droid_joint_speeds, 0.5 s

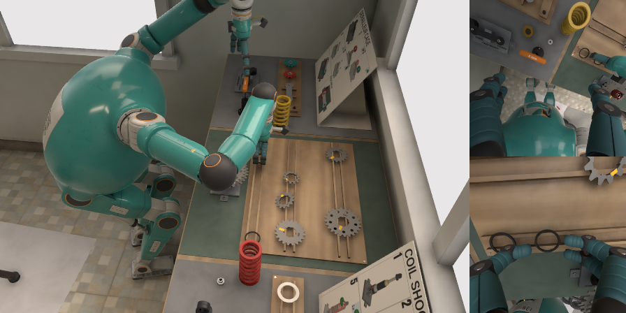R joints 117 92 -64 120 -74 97 -12, 452 -276 25, -1 -2 -100, -34 -94 3, 45, tips 0 -31 129, 12 30 131, -12 30 131. L joints 157 33 -66 71 -62 115 -8, 438 -53 250, 0 0 -100, 0 -100 0, 126, tips 0 75 145, 12 -74 147, -12 -74 147. Torso joints 260. Base. Camera 162 -1197 958, 16 70 -70, 98 -22 0

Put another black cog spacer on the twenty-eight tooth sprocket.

[-0.01, 0.00, 0.00, 0.00, -0.01, -0.01, 0.00, 0.64, 0.000, 0.000, 0.000, 0.000, 0.000, 0.000, 0.000, 0.000, 0.000, 0.00, 0.00, 0.00, 0.00, 0.00, 0.00, 0.00, 0.00, 0.000, 0.000, 0.000, 0.000, 0.000, 0.000, 0.000, 0.000, 0.000, 0.000, 0.000, 0.000, 0.000]
